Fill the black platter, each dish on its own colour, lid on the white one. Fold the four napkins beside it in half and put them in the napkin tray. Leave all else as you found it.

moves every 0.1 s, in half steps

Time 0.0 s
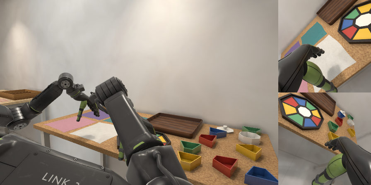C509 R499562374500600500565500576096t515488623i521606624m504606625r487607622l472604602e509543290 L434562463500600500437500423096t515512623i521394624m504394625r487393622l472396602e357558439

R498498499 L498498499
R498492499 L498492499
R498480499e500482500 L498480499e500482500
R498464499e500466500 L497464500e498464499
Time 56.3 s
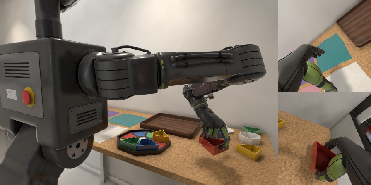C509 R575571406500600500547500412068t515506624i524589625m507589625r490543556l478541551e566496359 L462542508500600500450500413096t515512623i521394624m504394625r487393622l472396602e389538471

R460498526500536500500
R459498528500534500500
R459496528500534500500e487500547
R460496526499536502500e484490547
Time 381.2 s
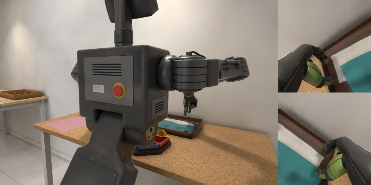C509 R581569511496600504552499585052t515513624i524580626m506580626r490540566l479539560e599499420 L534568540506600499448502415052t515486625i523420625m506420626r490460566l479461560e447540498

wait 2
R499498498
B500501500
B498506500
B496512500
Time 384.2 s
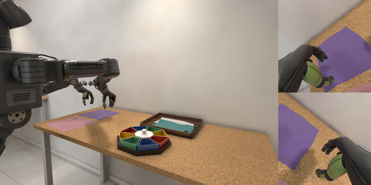C509 R446568550497600504552499586052t515513624i524580626m506580626r490540566l479539560e463499460 L399568579506600499449502414052t515486625i523420625m506420626r490460566l479461560e310540536

B490535500
B492528500
B494522500
B496517500
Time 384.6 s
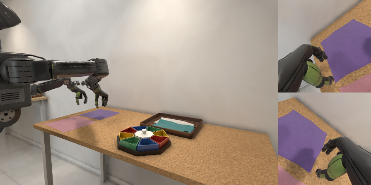C509 R430568554497600504552499586052t515513624i524580626m506580626r490540566l479539560e450499464 L383568583506600499449502414052t515486625i523420625m506420626r490460566l479461560e297540540

B498510500
hold
hold
hold
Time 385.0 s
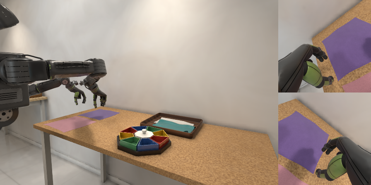C509 R428569555496600504552499586052t515513624i524580626m506580626r490540566l479539560e447499464 L381568584506600499449502414052t515486625i523420625m506420626r490460566l479461560e295540541

hold
hold
hold
hold
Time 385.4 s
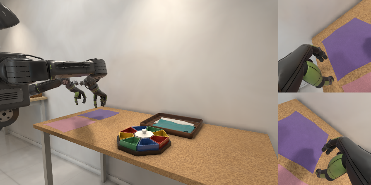C509 R428568555496600504552499586052t515513624i524580626m506580626r490540566l479539560e447499464 L381568584506600499449502414052t515486625i523420625m506420626r490460566l479461560e295540541

hold
hold
hold
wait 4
R499508498 L499508498
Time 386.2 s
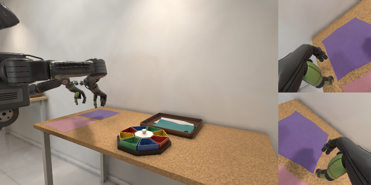C509 R428569555496600504552499586052t515513624i524580626m506580626r490540566l479539560e447499465 L381568584506600499449502414052t515486625i523420625m506420626r490460566l479461560e295540541

R501520497 L501520497
R501536497 L501536497
R501544497 L501544497500502500500
R498550497 L499548498
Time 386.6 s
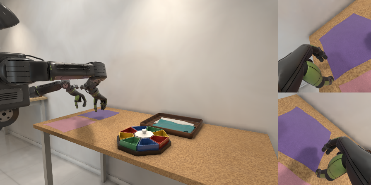C509 R428577555496600504551499586052t515513624i524580626m506580626r490540566l479539560e446503465 L381576584506600499448502415052t515486625i523420625m506419626r490460566l479461560e294543539

R501548497500502500500 L501548497
R501548497 L501548497
R498546497 L501546497
R499536498 L499536498502502499500
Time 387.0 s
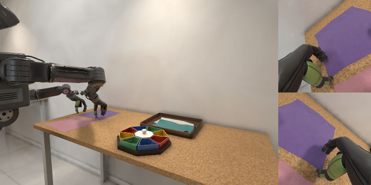C509 R428587555496600503552499585052t515513624i524580626m506580626r490540566l479539560e445509467 L382586584506600499448502415052t515486625i523420625m506419626r490460566l479461560e294547537

R499522498 L499522498
R501508497 L500508500
hold
L499498498
hold
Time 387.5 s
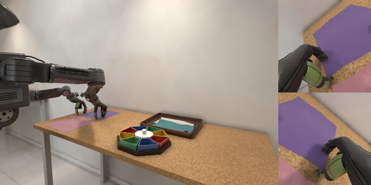C509 R428590555496600503552499585052t515513624i524580626m506580626r490540566l479539560e444511467 L382589584506600499447503415052t515486625i523420625m506420626r490460566l479461560e294548536

R499498498
R499500498 L499500498
R499502498 L499502498
R499504498 L501504497
R499504498 L501504497
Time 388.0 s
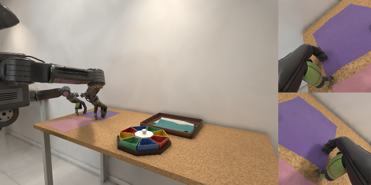C509 R428591555496600503552499585052t515513624i524580626m506580626r490540566l479539560e444512467 L382590584506600499447503415052t515486625i523420625m506419626r490460566l479461560e294549535

R499502498 L501504497
R499502498 L499502498
R499502498 L499504498
R499504498
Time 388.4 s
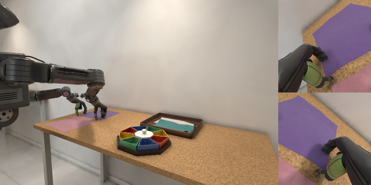C509 R428591555497600504552499585052t515513624i524580626m506580625r490540566l479539560e444512467 L382590584506600499447503415052t515487625i523420625m506420626r490460566l479461560e294549535

hold
R499504498
Rm501501500
Lt499500500
hold
Rt500501500
Rm500502501 Lt500500499
L499506498
L499506498498500501500
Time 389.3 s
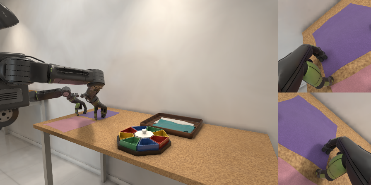C509 R428592555497600504552499585052t515513624i524580626m506580625r490540566l479539560e444512467 L382591584506600500447503415052t515487624i523420625m506420625r490460566l479461560e295549535

R499506498 Lm501500500
Rt500506500i500495500m500496501 Lt500495501i500505500m500505500
Rt500505500m500496500 Lt500495501
R498504497t500505500i500495500m500495500 Li500505500
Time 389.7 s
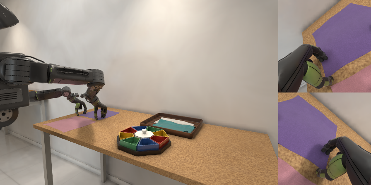C509 R429592555497600504552498585047t515515624i524577626m506578625r490540566l479539560e444512467 L382590584506600499447502415048t515486624i523424625m506422625r490460566l479461560e295549535

Rt500505500i500494500m500495500 Lt500495500i500505500m500505500
Ri500494500 L498506497t500495500i500505500m500505500
Rt500505500i500494500m500499500 Li500505500
Rt500505500i500494500 Lt500500499i500505500m500505500
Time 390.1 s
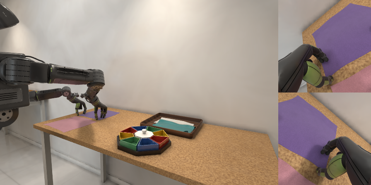C509 R429591555497600504552498585041t515518625i524570626m506577626r490540566l479539560e444512467 L382590584506600499447502415043t515485625i523430625m506424625r490460566l479461560e295549535

Rt500505500i500494500 Li500505500m500505500
Rt500506500i500494500m500499500 Lt500501500i500505500m500501500
Rt500507500i500494500m500499500 Li500505500
Ri500494500 Li500505500
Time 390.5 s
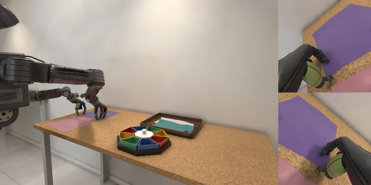C509 R428591555496600504552499585036t515519625i524562626m506578625r490540566l479539560e444512467 L382590584506600499447503415039t515485624i523436625m506425625r490460566l479461560e295549535

Rt500508499i500494500 Li500505500
Rt500509499i500494500 Li500505500
Ri500493500 Li500505500m500501500
Rt500507499i500493499 Li500505500
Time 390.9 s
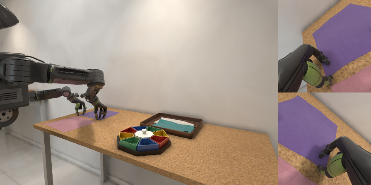C509 R428591555496600504552499585028t515523625i524555626m506578625r490540566l479539560e444512467 L382590584506600499447502415036t515484624i523442626m506425625r490460566l479461560e295549535

Rt500507500i499492499 Li500506500
Rt500506500 Li500506500
Rt501507499i500497499 Li500506499
Rt501508499 Lt500497500
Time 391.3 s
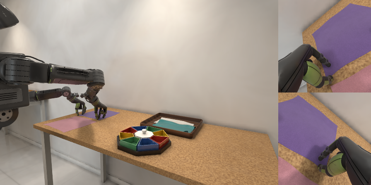C509 R428591555496600503552499585021t514527625i524547624m506578625r490540566l479539560e444512467 L382590584506600499447502415032t515484624i524449626m506425625r490460566l479461560e295549535

R502504499t501509499 Lt501483497i498506497m500507498r500500499l500500499
Lt502470493i497511495m499514496r500500497l500500497
Rt500507499 Lt504463488i496515493m499519494l501500497
R501506497t500507499i500503501 Lt503474490i496512494m499516495r500500497
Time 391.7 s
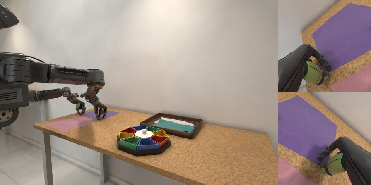C509 R428591555496600503552499585015t515532625i524547624m506577625r490540566l479539560e444512467 L382591584506600499447502415001t515463621i522457623m506437622r490460564l479460557e295549535

Rt500507499 L499502498t504478491i495513493m500510497r500500497l501499498
R501504497t500506500 Lt505479491m500506499r500500497l500500498
Rt500507499 Lt505480491m500505500r500500497l500500498
R502506499t500508499 L501504497t506480491m500506499r500500497l500500498
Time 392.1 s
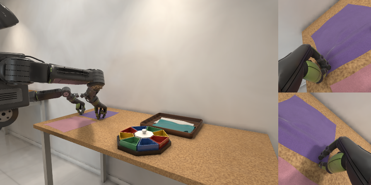C509 R428591555496600504552499585014t515535626i524550625m506578625r490540566l479539560e444512467 L382591584506600499447502415000t513458620i522457623m506445620r490460560l479460555e295549535

R502506499t500509499 Lt506479490m500507498l500499498
L501506497r500499498l500499498
R502506499t501511498 Lt506478489m500508497l500499498
Rt501511498
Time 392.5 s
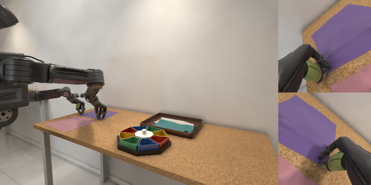C509 R428591555496600503552499585011t514537626i524550625m506577625r490540566l479539560e444512467 L382591584506600499447502415000t513457620i523457623m506445621r491460558l479459552e295549535

R502504499 Lr499499499l500499499
Rt501510496i499497499m500496499 Lm499509497
Rt503523490i497490496m500489497r500500498l500500498 Lr499499499
R502504499t504533482i495484492m500484495r500500497 Lr500498499
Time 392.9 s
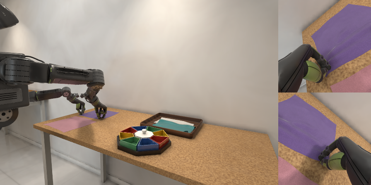C509 R428592555496600503552499585000t514547623i524549625m506573624r490540565l479539559e444512467 L382591584506600499447502415000t513457620i522457623m506446621r490459557l478458551e295549535

Rt505531482i494483492m499485496r500500497l501500497 L500504496
R501502497r500500497
R501502497t507521487m500490497r500500497l501501497
R501504497t507521487r500500497
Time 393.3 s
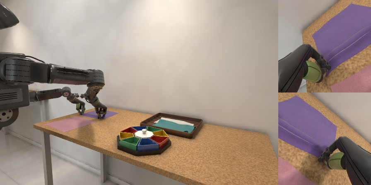C509 R428592555497600504552499585000t512556619i523543623m506569623r490540562l479539556e444513467 L382591584506600499447502415000t513457620i522457623m506446621r490457556l478458551e295549535

Rt507522487r500500497l500500498
Rr500501497l500500498
Rl500500498
Rr500501498l500501498 L500506496
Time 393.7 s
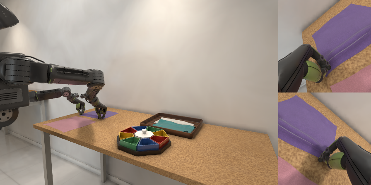C509 R428592555497600504552498585000t513556619i523543623m506569623r490541558l479540553e444513467 L382591584506600499447502415000t513457620i522457623m506446621r490457556l478458551e295549535

R501506497m499489497
Rr499501499l500501499
R501504497l500501499
Rr499501499
Rr500501499
Rr500501499
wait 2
R501500497 L500502496
R501496497501502502500 L500498496
